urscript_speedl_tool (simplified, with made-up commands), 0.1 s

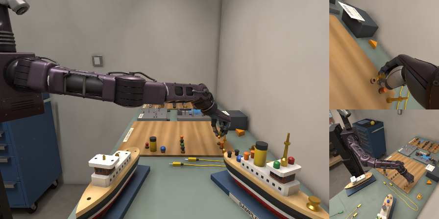R 219 296 730, 5 100 3, 97 -5 23, 7, tips 12 29 105, 21 48 106, 5 48 105, -8 34 52, -18 33 46. Base. Camera 357, 0 26 97, 100 1 0

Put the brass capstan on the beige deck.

speedl(in_tool([-0.085, -0.051, -0.187, 0.00, 0.00, 0.00]), a=5)
rq_move(255)
set_thumb([0.008, 0.010, -0.001])
set_index([0.000, 0.000, 0.000])
set_middle([0.000, 0.000, 0.000])
set_ring([0.000, 0.000, 0.000])
set_little([0.000, 0.000, 0.000])
set_base([0.000, 0.000, 0.00])
